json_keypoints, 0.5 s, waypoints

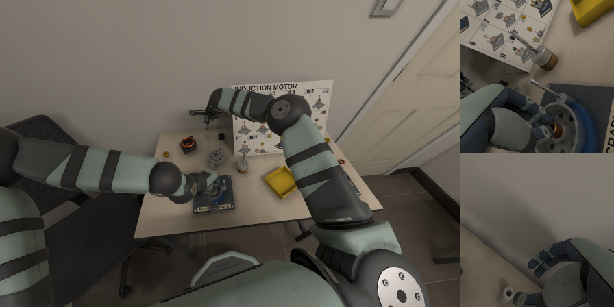R 705 -72 81, 5 25 -97, 98 -18 1, 32, tips 13 17 104, 20 62 105, 5 61 105, -8 34 56. L 392 -30 52, 3 -1 -100, -77 64 -3, 0, tips 13 -34 103, 20 -46 105, 5 -46 104, -8 -34 55. Base. Head -16 51. Camera 128 -21 561, 61 -18 -78, -28 -96 0
{"right": {"points": [699.4, -101.9, 197.4, 680.0, -67.1, 81.2, 730.9, -76.3, 81.5], "thumb": [12.7, 17.1, 104.5], "index": [20.0, 61.6, 105.4], "middle": [5.1, 61.2, 105.3], "ring": [-8.3, 33.5, 55.5]}, "left": {"points": [387.5, -29.3, 172.2, 383.8, -23.9, 52.0, 399.2, -36.6, 52.6], "thumb": [12.8, -34.1, 103.4], "index": [19.6, -46.0, 104.8], "middle": [5.1, -45.5, 104.5], "ring": [-8.2, -33.7, 55.0]}, "base": [0.0, 0.0, 0.000], "head": [-0.282, 0.885]}

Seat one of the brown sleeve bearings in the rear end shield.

{"right": {"points": [699.2, -101.7, 197.5, 679.7, -67.1, 81.4, 730.9, -76.3, 81.6], "thumb": [12.8, 17.4, 104.5], "index": [19.6, 62.0, 105.4], "middle": [5.1, 61.4, 105.3], "ring": [-9.1, 33.5, 55.6]}, "left": {"points": [387.1, -29.7, 161.2, 382.7, -23.8, 40.9, 399.4, -37.6, 41.6], "thumb": [12.9, -32.9, 103.7], "index": [19.6, -46.3, 104.8], "middle": [5.2, -46.1, 104.7], "ring": [-8.2, -33.8, 55.4]}, "base": [-0.1, -0.1, 0.000]}
